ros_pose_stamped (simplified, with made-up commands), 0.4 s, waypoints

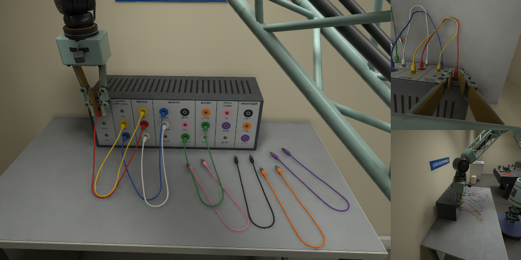R 788 593 174, 4 0 -100, 0 100 0, 22. Base. Camera -8 254 619, 84 2 -55, 3 -100 0
pose: {position: {x: 0.7877, y: 0.5925, z: 0.1742}, orientation: {x: 0.001, y: 1.000, z: 0.002, w: 0.021}}
gripper: {position: 0.0219}
base: {forward: 0.0000, left: 0.0000, turn_left: 0.000}

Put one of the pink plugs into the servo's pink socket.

pose: {position: {x: 0.7854, y: 0.5914, z: 0.1827}, orientation: {x: 0.001, y: 1.000, z: 0.002, w: 0.023}}
gripper: {position: 0.0221}
base: {forward: -0.0003, left: 0.0000, turn_left: 0.001}
